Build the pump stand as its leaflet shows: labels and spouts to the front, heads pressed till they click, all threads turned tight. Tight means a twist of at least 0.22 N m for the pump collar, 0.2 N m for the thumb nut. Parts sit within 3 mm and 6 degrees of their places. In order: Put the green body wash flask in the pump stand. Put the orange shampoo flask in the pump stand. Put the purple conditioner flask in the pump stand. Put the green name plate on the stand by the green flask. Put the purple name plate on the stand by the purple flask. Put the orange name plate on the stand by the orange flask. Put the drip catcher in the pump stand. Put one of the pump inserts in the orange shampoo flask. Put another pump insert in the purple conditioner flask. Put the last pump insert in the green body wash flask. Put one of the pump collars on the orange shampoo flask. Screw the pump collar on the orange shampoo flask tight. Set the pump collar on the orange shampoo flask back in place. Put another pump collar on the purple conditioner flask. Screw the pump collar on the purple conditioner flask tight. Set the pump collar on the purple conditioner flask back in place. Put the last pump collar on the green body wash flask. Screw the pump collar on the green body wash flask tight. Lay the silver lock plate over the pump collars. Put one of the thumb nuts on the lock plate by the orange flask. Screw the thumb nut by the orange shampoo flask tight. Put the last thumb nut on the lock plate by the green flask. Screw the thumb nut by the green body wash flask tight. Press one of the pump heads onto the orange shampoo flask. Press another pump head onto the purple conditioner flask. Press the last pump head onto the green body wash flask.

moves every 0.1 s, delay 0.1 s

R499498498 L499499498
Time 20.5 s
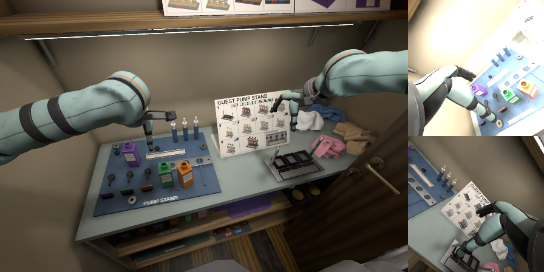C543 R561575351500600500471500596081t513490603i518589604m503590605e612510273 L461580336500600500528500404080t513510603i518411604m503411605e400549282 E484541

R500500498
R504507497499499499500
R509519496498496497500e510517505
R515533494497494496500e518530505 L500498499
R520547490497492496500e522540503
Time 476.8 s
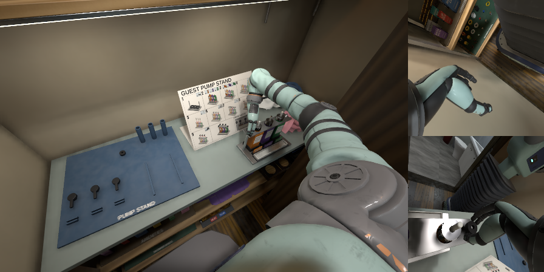C548 R551625375500600500473500404031t513518605i520561606m506561606e577572331 L427718190505585447541450424039t513496604i512425605m506464562e465614158 E469546

hold
Rt500502500i500498500m500498500
Rt500506500i500494500m500494500
R499498499500501500500i500494500
R499498499500502500500t500506500i500493500m500494500
Rt500500499m500499500
R500498499500502500500t500507498i499496499m500496498
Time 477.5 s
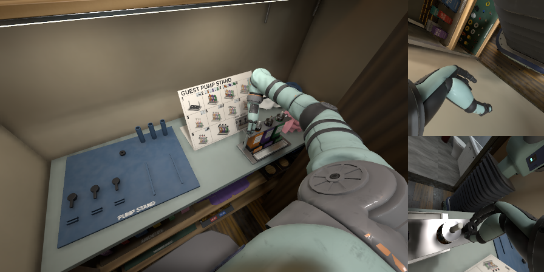C548 R551625375499600500472500404022t513521605i521555606m506557606e578572331 L427718190505585447541450424039t513496604i512425605m506464562e465614159 E469546

R500498499500505500500t501513496i499494498m499494497
R499498500501510500500t502518495i499492497m499492497
R499498500501524500500
R499498499500538500500i498491497m500491497e525499486
R499498498500548500500
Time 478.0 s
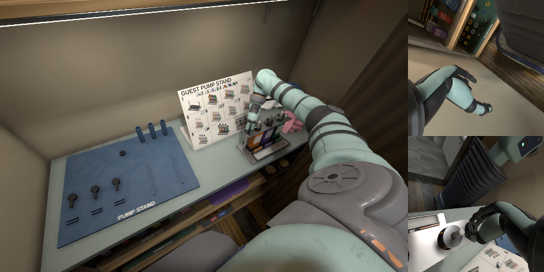C548 R551625375500600500440500420019t513523604i521555605m505555605e584572327 L427718190505585447541450424039t513496604i512425605m506464562e465614158 E469546

R500498499500554500500m500492497
R500498499500556501500
R500498499500556501500
R500498500501556501500
R500498500501555501500
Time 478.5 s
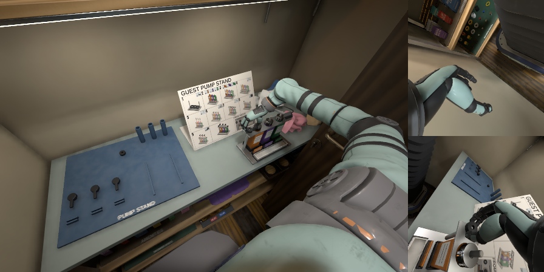C548 R551625375501600500401501512019t513523604i520555605m505555605e605567311 L427717190505585447541450424039t513496604i512425605m506464562e464614159 E469546

R500498500501549501500
R499498500500542501500e507457497
R499499499500539501500
R499499499500537500500e501479499
R498498499500536500500e504512494
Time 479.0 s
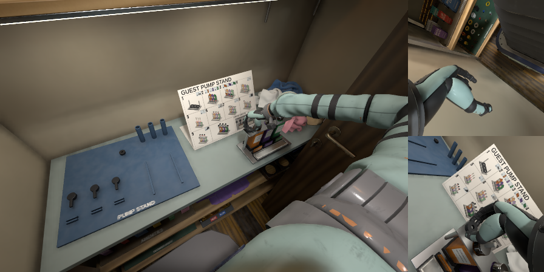C548 R552625375501600500440501580019t513523604i520555605m505556605e610549307 L428717190505585447541450424039t513496604i512425605m506464562e465613158 E469546

R499498499500538500500
R501498499501545500500
R500498500501552500500
R499498500501551500500
R499498500501543499500
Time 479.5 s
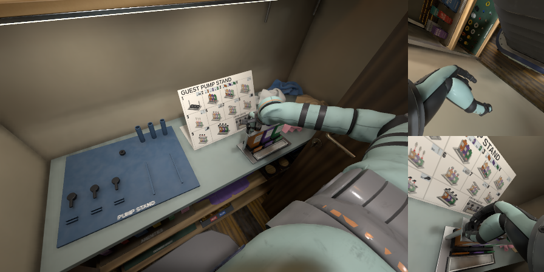C548 R551625375499600500521500598019t513523604i520555605m505556605e607565309 L427717190505585447541450424039t513496604i512425605m506464562e465613158 E469546

R500498500500525498500
hold
hold
hold
Rt501508498i499495499m500496499
R500498499500499500500t500499500i500499500m500499500
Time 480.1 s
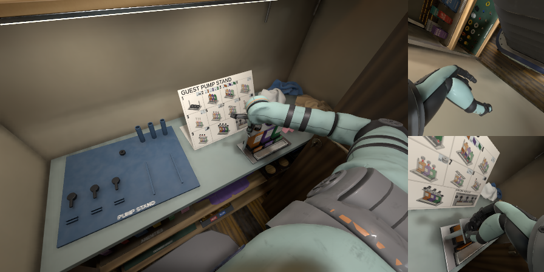C548 R552625375500600500542500591020t513523604i520555605m505555605e603570312 L427717190505585447541450424039t513496604i512425605m506464562e465613158 E469546

R500498499500496500500i500501500m500501500
R500497499500491500500t500499500i500502500m500502500
R499494499500477500500t500499500i500502500m500502500
R499492499500462500500t500498500i500503500m500503500
R500494499500451500500t500496500i500504500m500504500
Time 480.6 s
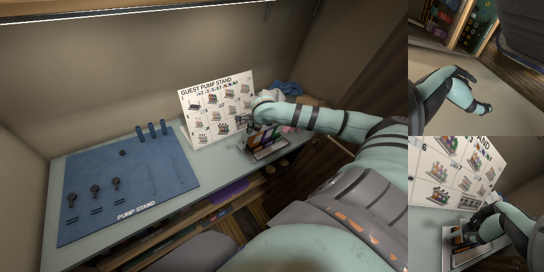C548 R551623374500600500509500600026t513520605i521558606m505558606e608562308 L427717190505585447541450424039t513496604i512425605m506464562e465613158 E469546

R499497499500446500500t500497500
R499498500500451501500
R500497501500458501500
R500497503501461500500e500507500
R499498503501456500500e500538498
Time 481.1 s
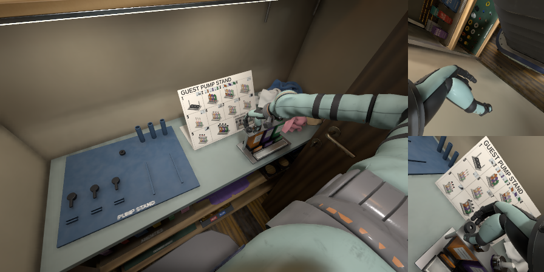C548 R552623375501600500429501571032t513517605i520561606m505561606e610552306 L427717190505585447541450424039t513496604i512425605m506464562e465614159 E469546

R499499500500449501500
R499499499499445501500
R498498499499444500500
R497498500500443500500
R497498500500443499500
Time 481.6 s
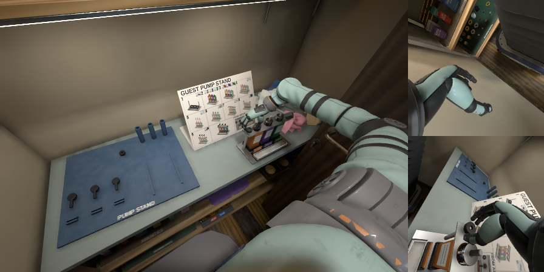C548 R551623375499600501403499477032t513517605i520561606m505562606e599571316 L427717190505585447541450424039t513496604i512425605m506464562e464614158 E469546

R498498499500443499500
R499499500500443498500
R500502500500448498500
R500504500501456498500
R500503500501472498500
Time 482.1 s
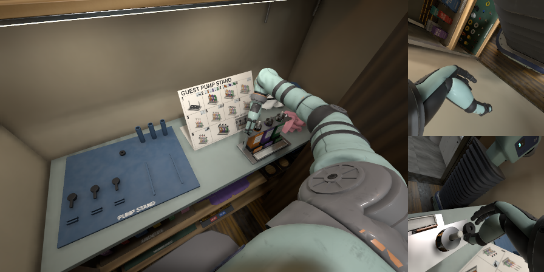C548 R551625374498600500465499406032t513517605i520561606m505562606e580572330 L427717190505585447541450424039t513496604i512425605m506464562e465614158 E469546

hold
hold
hold
R500498499500500499500
hold
Rt500506500i500493500m500494500
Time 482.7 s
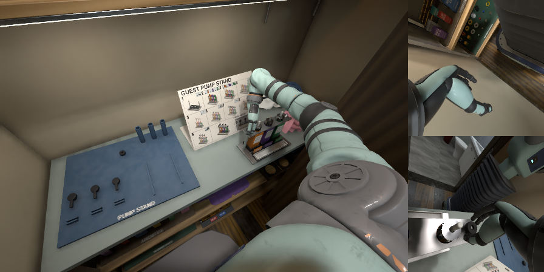C548 R551625375499600500474500403032t513517605i520561606m505562606e577572331 L427717190505585447541450424039t513496604i512425605m506464562e465614158 E469546

R500498499500501499500
Rt500506500i499493500m500494500
R500498499500501500500t500501500m500494500
R499499499500502500500t500506498i499495498m500497498
Rt501512497i499493498m500495497
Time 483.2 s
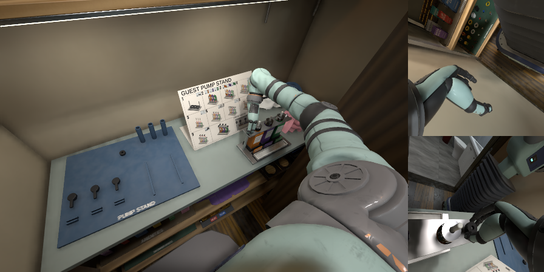C548 R551625375500600500472500404022t513521605i520555606m505556606e578572331 L427718190505585447541450424039t513496604i512425605m506464562e465614159 E469546

R500498500500503500500t501518495i499491497m500493496
R500498500500506500500
R499498499500515500500i499491497m499492497
R499498499501530500500t502516495m499491497
R499498499501543500500
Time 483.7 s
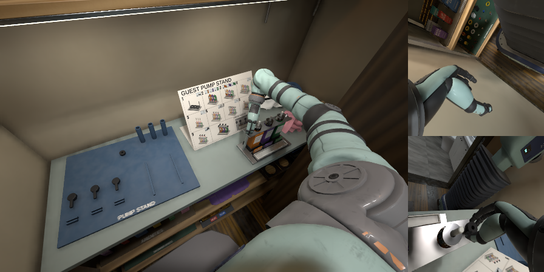C548 R552626375500600500448500415019t512523604i521554605m505555605e582573328 L427717190505585447541450424039t513496604i512425605m506464562e465614158 E469546

R500498499500551501500e538498475
R500498499500555501500
R500498499500556501500
R500498500500556501500
R500498500501556500500
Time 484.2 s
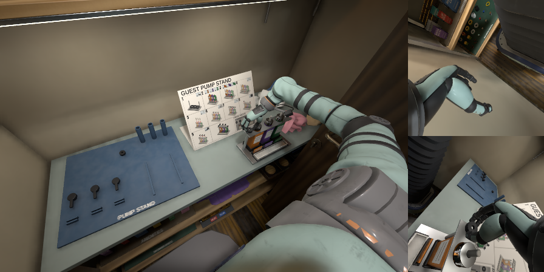C548 R551626375501600500400501500019t512523604i521554605m505555605e603569313 L427717190505585447541450424039t513496604i512425605m506464562e464614159 E469546

R499498500501553500500
R499498500501546501500
R500499500501540501500e505458497
R499499499500538501500
R498499498499536501500e502490498
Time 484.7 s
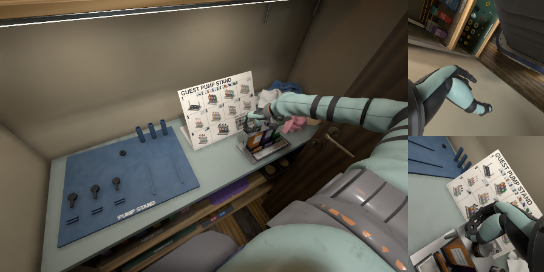C548 R552626375500600500434500576019t512523604i521555605m505555605e609550308 L427717190505585447541450424039t513496604i512425605m506464562e465614159 E469546

R499499499500536501500t503515495i497490497e503518495
R500499499500540500500
R500498499500548499500
R499498500501552499500
R499498500501549499500
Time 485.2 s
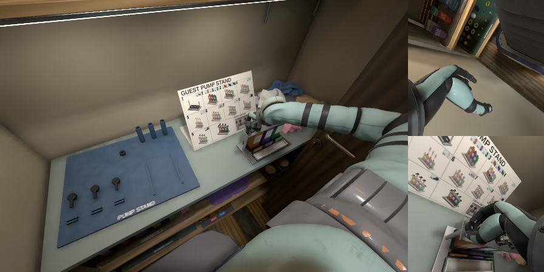C548 R551626375499600500510501599019t513523604i520555605m505555605e608564308 L427717190505585447541450424039t513496604i512425605m506464562e464614159 E469546

R499498500501537499500
R499498500501518499500
hold
hold
R500498499t502513497i499492498m500495498
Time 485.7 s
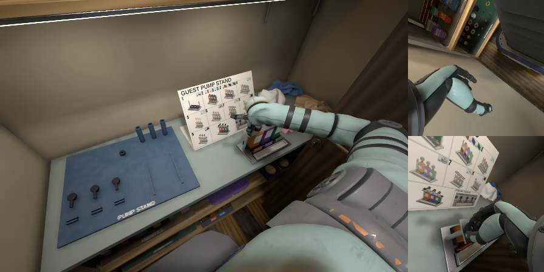C548 R551626375499600501542499591019t513523604i520554605m505554605e603570312 L427717190505585447541450424039t513496604i512425605m506464562e465614159 E469546

R500498499499499499500t501505499i500497499m500498499
R499498499499496499500t500499500i500501500m500501500
R499497499500491500500t500499500m500501500
R500494499500476500500t500498500i499502500m500502500
R500492499500461500500t500498500i499502500m500502500
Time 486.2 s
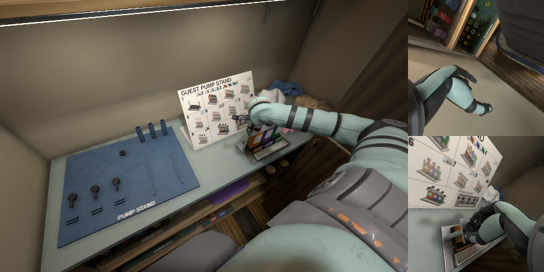C548 R552625375500600500525500597024t513520604i520557606m504557605e606566310 L427717190505585447541450424039t513496604i512425605m506464562e465614158 E469546

R499493499500451500500t500496500i500503500m500504500
R499496499500447500500t500498500i500503500m500503500
R499498499500451501500
R499498501500457501500m500501500
R500497503501460500500e501508499
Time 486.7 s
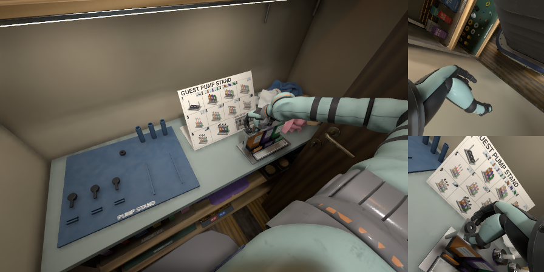C548 R551624374501600500440501580030t513518604i520561606m504560605e610550307 L427717190505585447541450424039t513496604i512425605m506464562e464614159 E469546

R500498502500455500500e499541499
R499499500499448501500m501501500
R498498499500444502500
R498498500500444501500
R497498500500443499500
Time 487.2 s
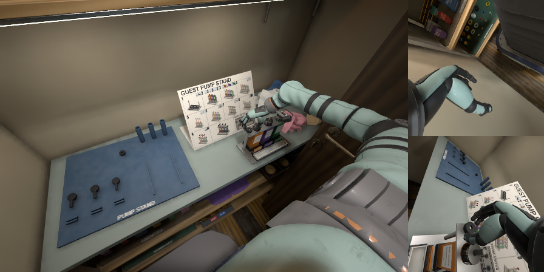C548 R551623375499600501400499496031t513518604i520561606m505561605e602570313 L427717190505585447541450424039t513496604i512425605m506464562e464614159 E469546

R497498500500443499500
R498498500500443499500
R499499500500444498500
R500502500500449497500
R500504500500457498500
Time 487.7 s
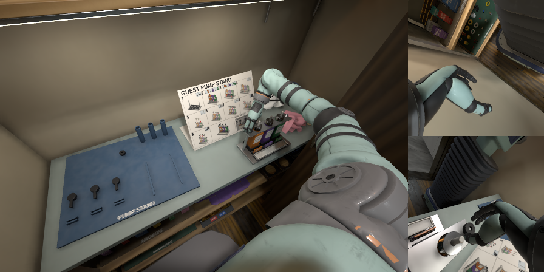C548 R551624374498600500452499412031t513518604i520561606m505561605e582572329 L427717190505585447541450424039t513496604i512425605m506464562e465614158 E469546

R500503500500474498500
hold
R500498499
hold
Rt500502500i500496500m500497500
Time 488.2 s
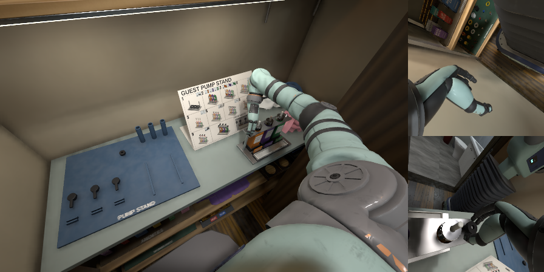C548 R551625375499600500473500404031t513518604i520561606m505561605e577572331 L427717190505585447541450424039t513496604i512425605m506464562e465614158 E469546

Rt500504500i500493500m500495500
R499498499t499504500m500495500
R499498499500501500500t499504501i500493500m500495500
R500498499500502500500t500499500i500498499m500495500
Rt500502499i499496498m500498499
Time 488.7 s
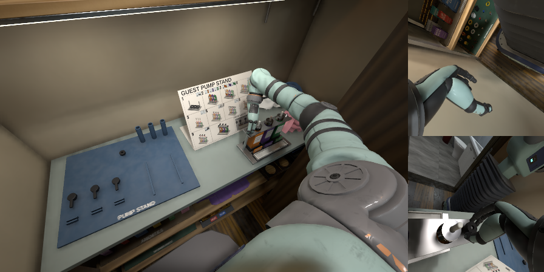C548 R551625375500600500472500404023t513520605i521555606m505556606e578572331 L427717190505585447541450424039t513496604i512425605m506464562e465614158 E469546

R500499500501502500500t501509498i499493498m500496498
R499499500501505500500t501516496i499491498m500494497
R499498500500510500500t501517495i499490497m500493497
R499498500500524500500i498489497m499492497
R499498499500539500500
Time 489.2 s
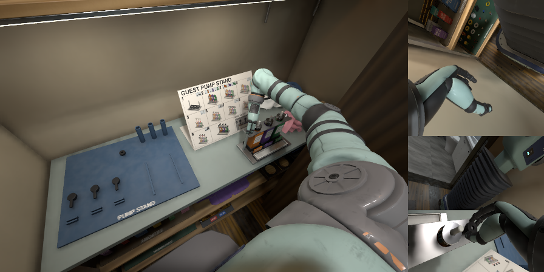C548 R551625375500600500453500412020t512523604i521554606m506556605e581573329 L427717190505585447541450424039t513496604i512425605m506464562e465614158 E469546

R499498499500548500500t502515496m499491497e535499477
R500499500500553501500i498490497
R500498500500556501500
R500498500500557500500
R500499500501556500500
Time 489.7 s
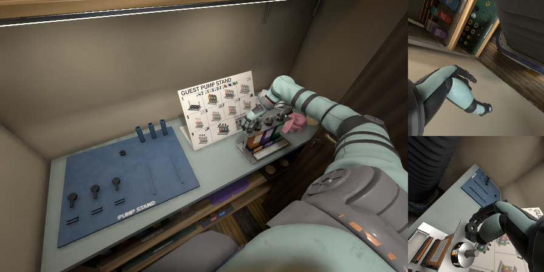C548 R551625375501600500400501491020t512522604i521554606m505555605e601570314 L427717190505585447541450424039t513496604i512425605m506464562e465614159 E469546

R500499500501555501500
R501498500501549501500
R500499500501542501500e508455496
R500499500500539500500
R500499499500538501500t503516495m500492497e501483500
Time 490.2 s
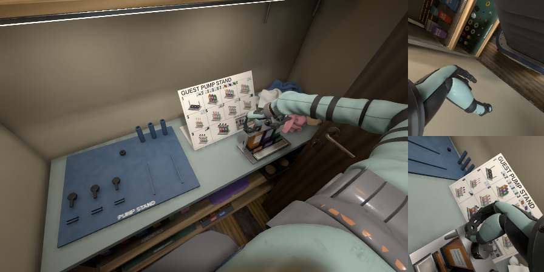C548 R551625375501600500430501572019t512523604i521554606m505555605e609551308 L427717190505585447541450424039t513496604i512425605m506464562e465613159 E469546

R499499498500537501500e504512494
R500499499500539500500
R501499499500547500500
R500499499501552499500
R499499500501550499500
